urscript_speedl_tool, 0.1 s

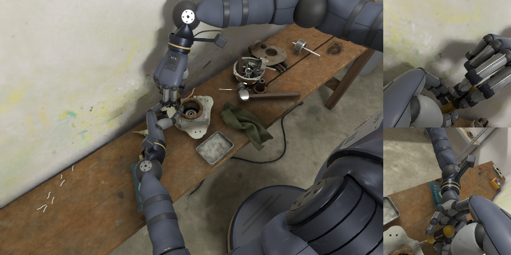R -61 591 474, -2 100 2, -43 1 -90, 33, tips 15 23 124, 24 71 125, 6 71 126, -10 41 63, -22 40 58. L -67 634 473, 71 7 70, 70 3 -71, 14, tips 15 -30 124, 23 -59 125, 6 -59 125, -10 -42 56, -22 -42 51. Base. Camera 783, -3 85 53, 100 3 0

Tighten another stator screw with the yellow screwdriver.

speedl(in_tool([0.000, 0.000, 0.000, -0.04, 0.02, 0.89]), a=5) # right
rq_move(166) # right
set_thumb([0.000, 0.000, 0.000]) # right
set_index([0.000, 0.000, 0.000]) # right
set_middle([0.000, 0.000, 0.000]) # right
set_ring([0.000, 0.000, 0.000]) # right
set_little([0.000, 0.000, 0.000]) # right
speedl(in_tool([0.000, 0.000, 0.000, 0.00, 0.00, 0.00]), a=5) # left
rq_move(254) # left
set_thumb([0.000, 0.000, 0.000]) # left
set_index([0.000, 0.000, 0.000]) # left
set_middle([0.000, 0.000, 0.000]) # left
set_ring([0.000, 0.000, 0.000]) # left
set_little([0.000, 0.000, 0.000]) # left
set_base([0.000, 0.000, 0.00])
